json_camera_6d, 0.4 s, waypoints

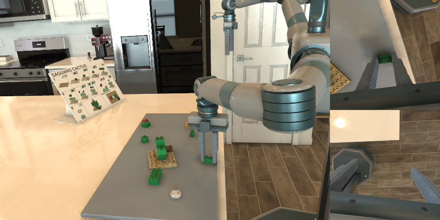R 375 -346 1608, 7 94 34, 36 -35 87, 128. L 155 170 970, 8 93 35, 92 7 -38, 30. Base. Camera 537, -7 -94 -35
{"right": {"position": [0.375, -0.346, 1.608], "rotation": [-0.931, -0.059, 0.359, 0.356, -0.347, 0.868], "gripper": 0.128}, "left": {"position": [0.155, 0.170, 0.970], "rotation": [0.380, -0.354, 0.855, 0.922, 0.068, -0.382], "gripper": 0.030}, "base": [0.000, 0.000, 0.000]}

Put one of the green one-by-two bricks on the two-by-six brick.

{"right": {"position": [0.376, -0.346, 1.608], "rotation": [-0.931, -0.058, 0.359, 0.356, -0.347, 0.868], "gripper": 0.128}, "left": {"position": [0.127, 0.144, 0.962], "rotation": [0.356, -0.356, 0.864, 0.931, 0.058, -0.360], "gripper": 0.000}, "base": [0.000, 0.000, 0.000]}
